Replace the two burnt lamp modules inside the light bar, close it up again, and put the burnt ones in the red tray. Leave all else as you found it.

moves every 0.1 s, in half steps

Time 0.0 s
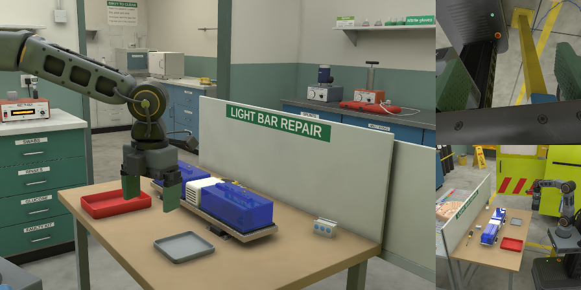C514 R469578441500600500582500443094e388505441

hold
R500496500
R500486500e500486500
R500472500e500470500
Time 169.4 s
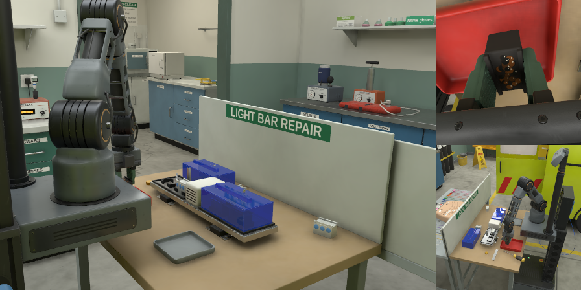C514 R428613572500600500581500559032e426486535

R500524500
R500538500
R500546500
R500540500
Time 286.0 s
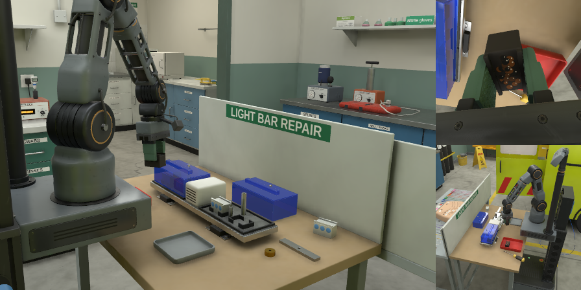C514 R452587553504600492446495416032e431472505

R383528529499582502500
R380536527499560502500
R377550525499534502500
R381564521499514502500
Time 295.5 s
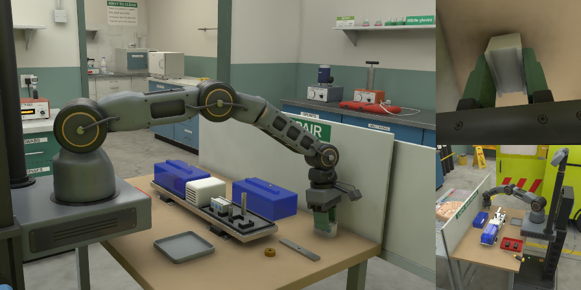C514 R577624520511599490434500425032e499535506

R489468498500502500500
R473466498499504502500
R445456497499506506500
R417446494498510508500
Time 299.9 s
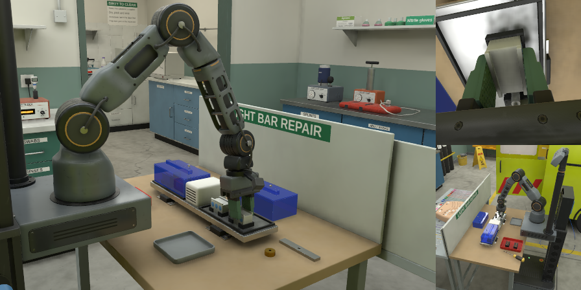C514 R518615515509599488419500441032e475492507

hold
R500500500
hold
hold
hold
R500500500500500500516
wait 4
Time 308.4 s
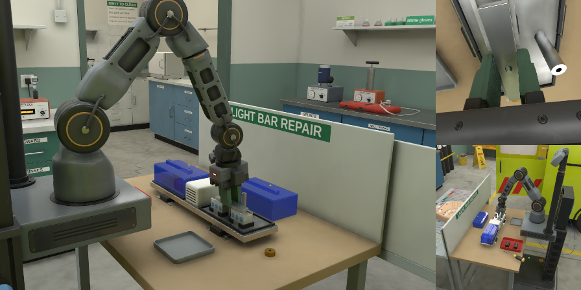C514 R511610526508600505581491558022e468486506

R500502500
R497502498
hold
R498500496
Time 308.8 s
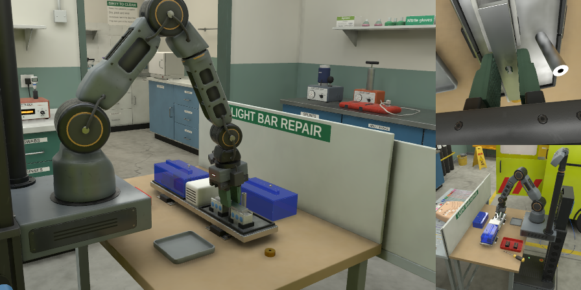C514 R511610526509599506581490558022e468486506

R498500496496500507500
R497502498490500513500
R498502499490500513500
R498504499494500510500
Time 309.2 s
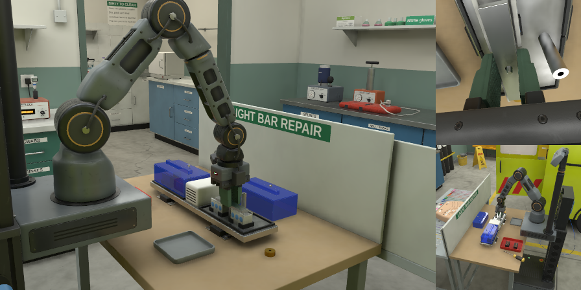C514 R511610525502600501581498559022e470487507

R500504500
R502506501
hold
hold
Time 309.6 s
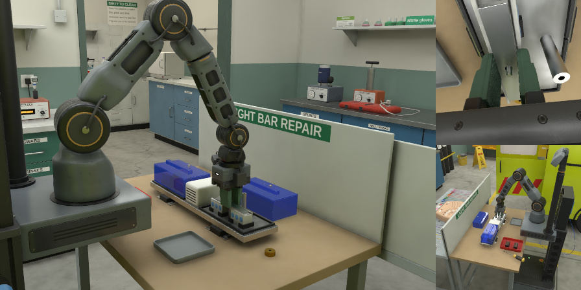C514 R511611525500600500581500558022e471489508

R500502500500500500510
R500502500500500500508
hold
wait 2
R502502501
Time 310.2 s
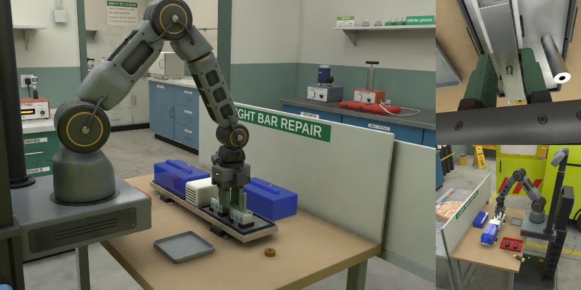C514 R511611525499600500581500558030e471489508

hold
hold
hold
R500482500
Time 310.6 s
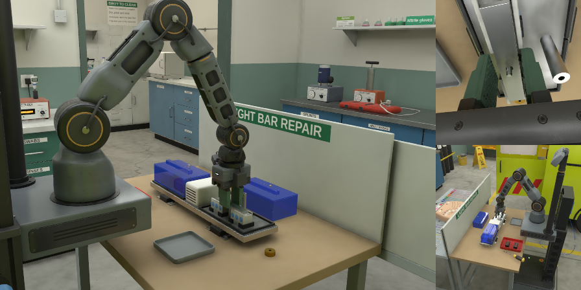C514 R511611526499600500581500558030e471489508

R501464498
R510464487498496499500
R522478469498492499508
R544490440500484500500
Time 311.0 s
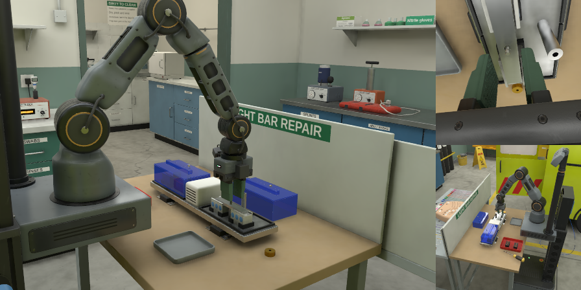C514 R513605523500600499579501561030e468485505

R561500416500478500500
R571522400500474500500
R572544399500472500500
R565566406500472500500
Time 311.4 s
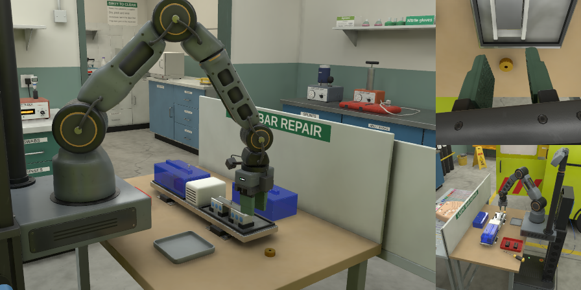C514 R527609503500600500567500574038e477491495

R557574418498476499500
R540566442498482499500
R524548465499486497500
R510526483
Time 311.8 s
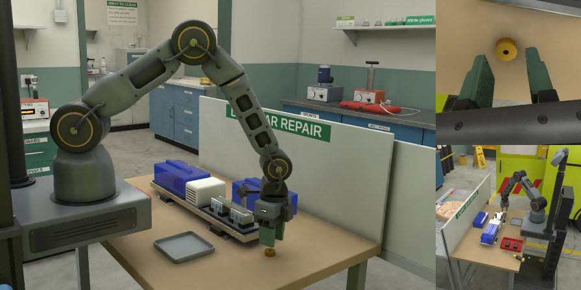C514 R536622490500600500556500583038e488502489

R503508495500498500500
hold
hold
hold
hold
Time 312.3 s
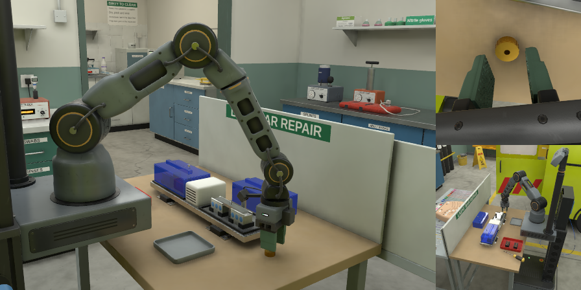C514 R536623489500600500555500584038e488503488

R499506502
R496514502
R495522504
R493526503
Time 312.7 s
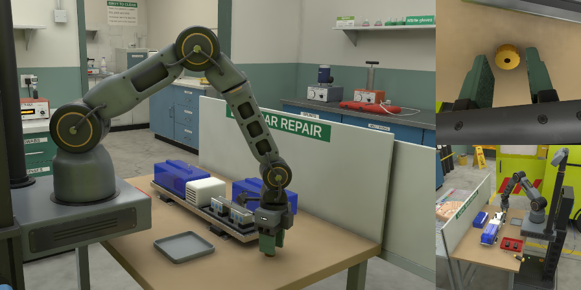C514 R535626490500600500555500584038e489504489

R496522502
R499514502500500500482
R499506502
hold
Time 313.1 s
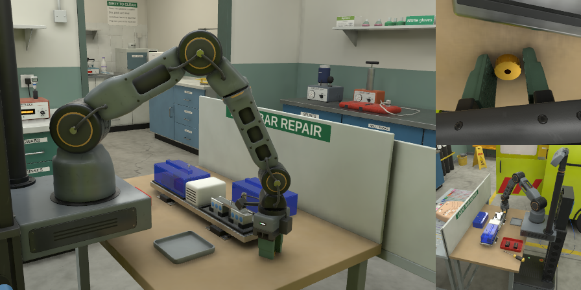C514 R535629490500600500555500584028e491507489

R500500500
hold
hold
R500500500501500498495
hold
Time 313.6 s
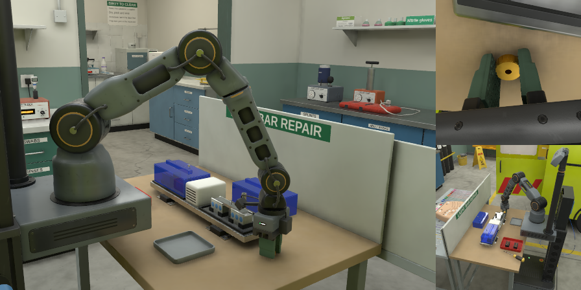C514 R535629490500600500555500584024e491507489

R500500500500500500500
hold
hold
R500488500
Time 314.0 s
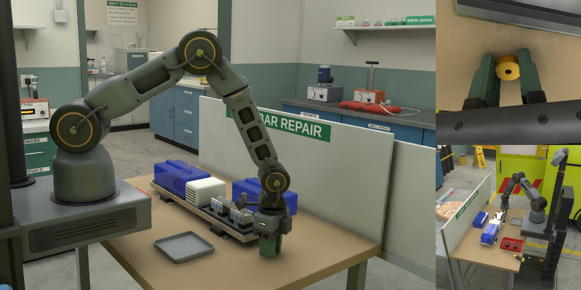C514 R535629490500600500555500584024e491507489

R499476502500498500500
R495462504500490500500
R490450513500480500500
R477428533500466500500
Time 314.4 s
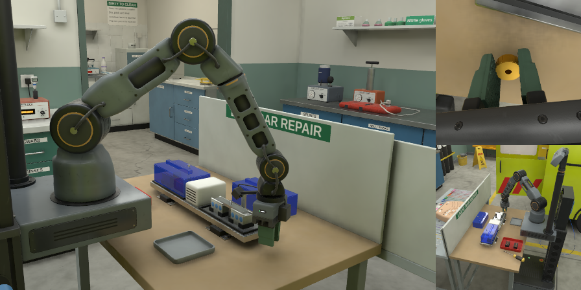C514 R533620492500600500546500589024e487501489

R463412557500452500500
R445418581500444500500
R433438597499442502500
R428466606499444502500
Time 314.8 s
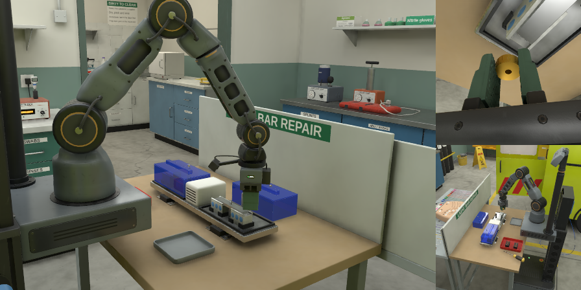C514 R521604510501600499507501600024e473487497

R429488604502446501500
R445506581502458501500
R466518552502472501500
R484522526500486500500
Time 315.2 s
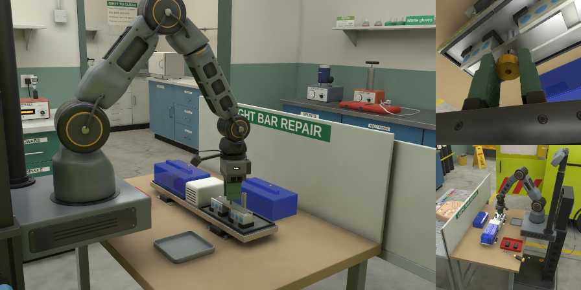C514 R511606525500600500479500598024e467485505

R495520509500494500500
R499512502
hold
hold
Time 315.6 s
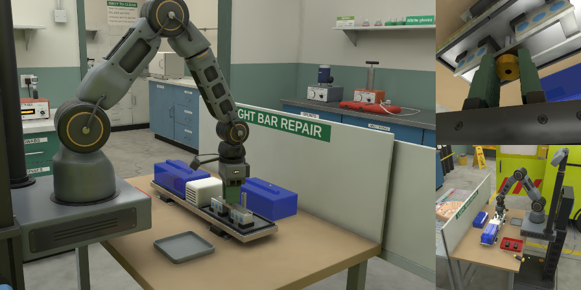C514 R511608525500600500478500598024e469487507

R500504500500504500500
R500508500500516500500
R500506500500554500500
R500504500500596500500
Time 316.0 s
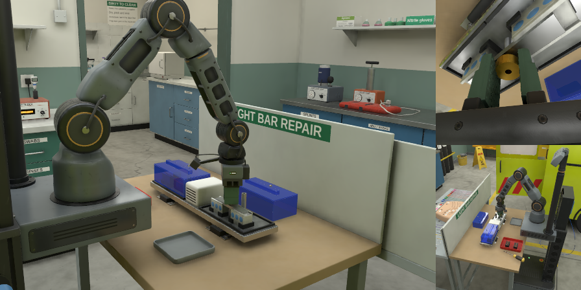C514 R511609525500600500505500600024e469487507

R500504500502618501500
R500504500502622501500
R500504500500622500500
R500504500500622500500
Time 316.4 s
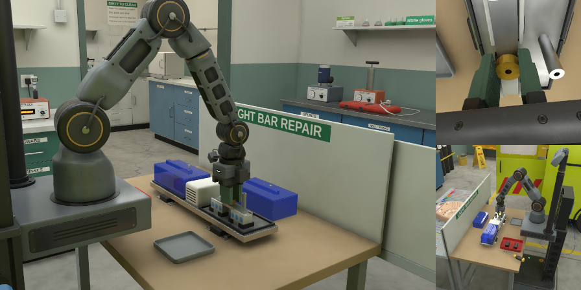C514 R511609525500600500581500559024e469487507

R500504500502622501500
R500504500502622501500
R500504500500622500500
R500502500500622500500
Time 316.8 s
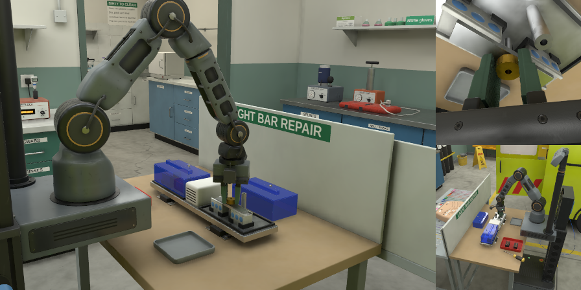C514 R511609525500600500597500474024e469487507

R500502500502624501500
R500502500502624501500
R500502500500622500500
R500502500500620500500
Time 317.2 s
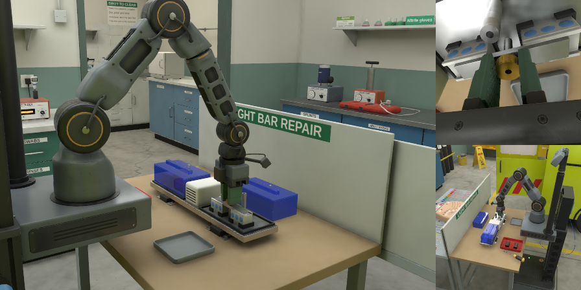C514 R511609525500600499540499408024e469487507

R500502500502620501500
R500502500502622501500
R500502500500622500500
R500502500500622500500
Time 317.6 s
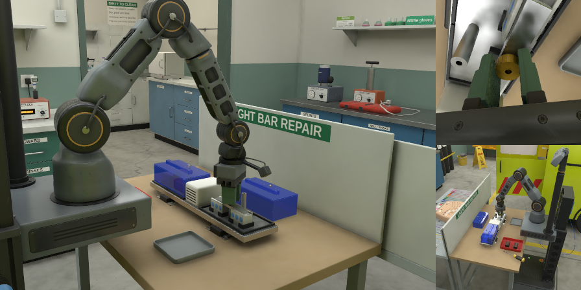C514 R511609525500600499454499411024e469487507

R500502500503622499500
R500502500501622498500
R500502500500622500500
R500502500502622501500
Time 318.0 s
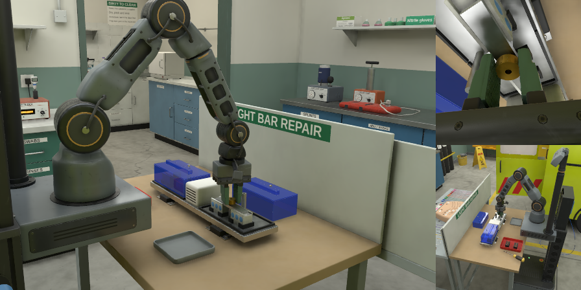C514 R511609525500600500405500470024e469487507

R500502500500620500500
R500502500500620500500
R500502500500622500500
R500502500500614500511
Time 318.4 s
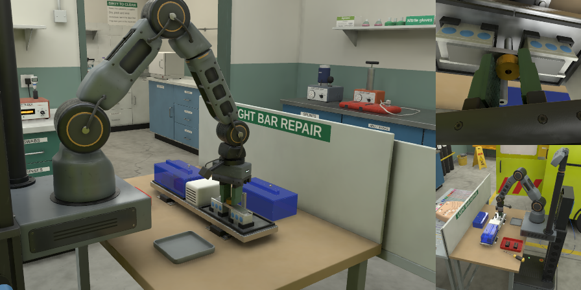C514 R511609525500600499423500564024e469487507

R500502500500574500500
R500502500500524500500
R500502500500460500500
R500500500501412498500
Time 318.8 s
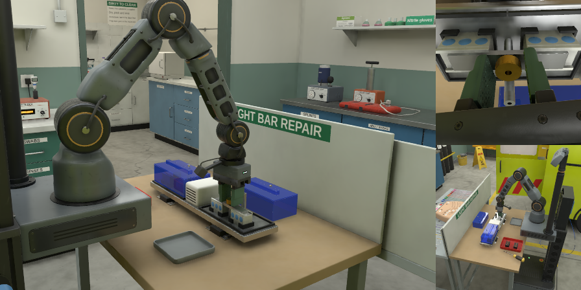C514 R511609525500600500424500564035e470488507

R500500500500390500500
R500500500500386500500
R500500500500384500500
R500500500500384500500
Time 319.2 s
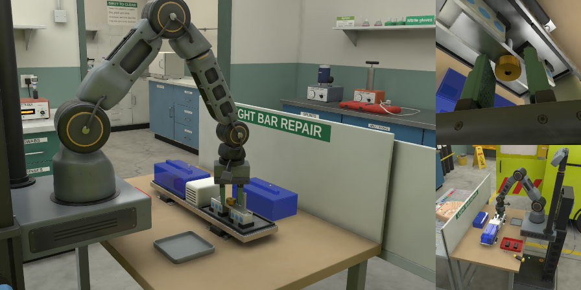C514 R511609525500600500401500486035e470487507

R500500500500386500500
R500500500500386500500
R500500500500386500500
R500500500500386500500
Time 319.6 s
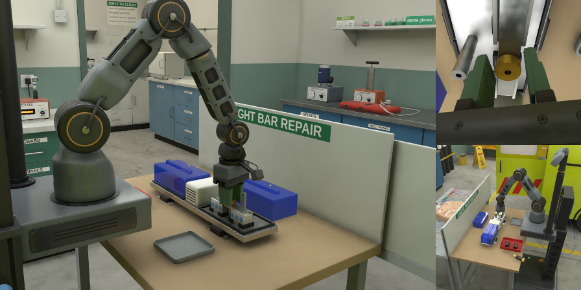C514 R511609525500600500444500417035e470487507

R500500500498384499500
R500500500498384499500
R500500500500386500500
R500500500500386500500
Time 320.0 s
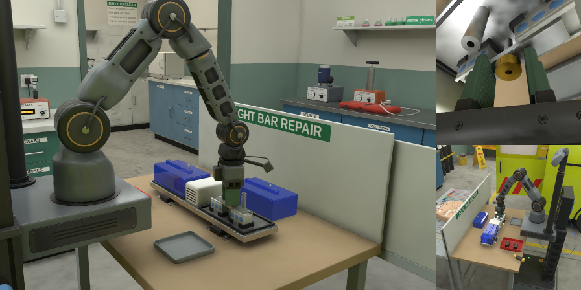C514 R511609525500600500526500403035e470487507

R500500500500384500500
R500500500500384500500
R500500500500386500500
R500500500500386500500
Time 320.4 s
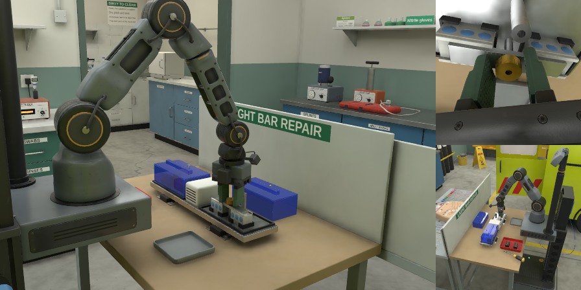C514 R511609525500600500584500446035e470487507

R500500500498386499500
R500500500498386499500
R500500500500384500500
R500500500500384500500
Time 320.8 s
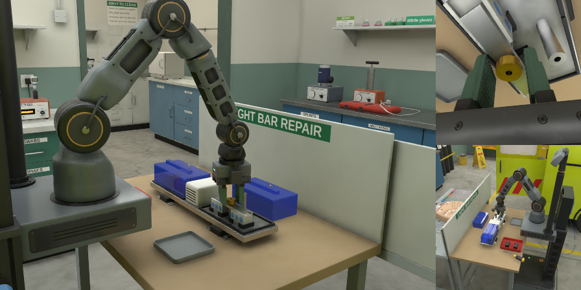C514 R511609525500600500593500538035e470487507

R500500500500386500500
R500500500500386500485
R500500500500386500500
R500500500500392500500
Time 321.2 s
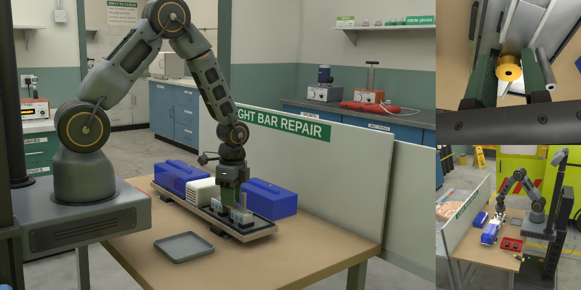C514 R511609525500600500534500594026e470488507

R500500500500432500500
R500500500500474500500
hold
R500500500500500500493
hold
R500500500500500500504
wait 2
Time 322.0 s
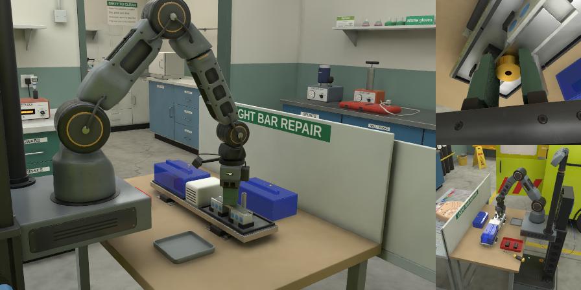C514 R511609525500600500514500599025e470488507

R500500500500548500500
R500500500500594500500
R500500500500614500500
R500500500500614500500
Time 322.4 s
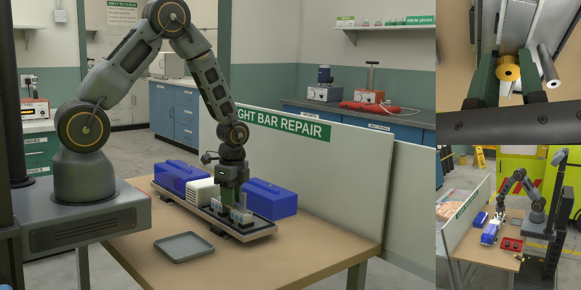C514 R511609525500600500563500577025e470488507

R500500500500614500500
R500498500500614500500
R500498500500614500500
R500498500500614500500
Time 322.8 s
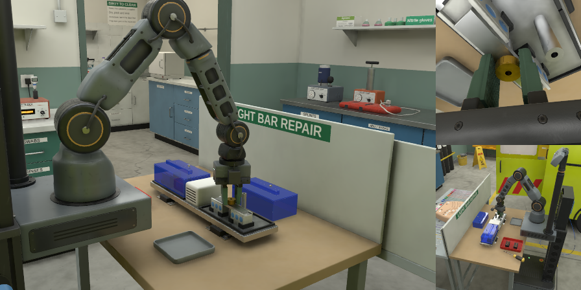C514 R511609526500600500599500515025e470488507

R500498500500614500500
R500498500500616500500
R500498500500616500500
R500498500500614500500
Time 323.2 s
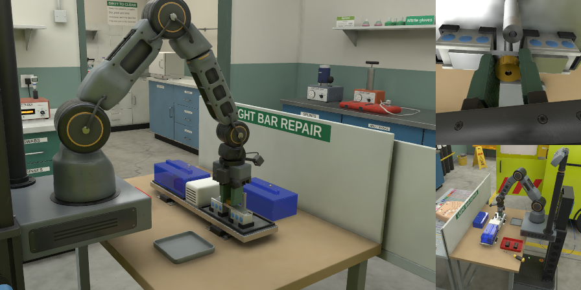C514 R511609525500600500577500436025e470488507

R500498500502614501500
R500498500503614499500
R500498500500614500500
R500498500500614500500
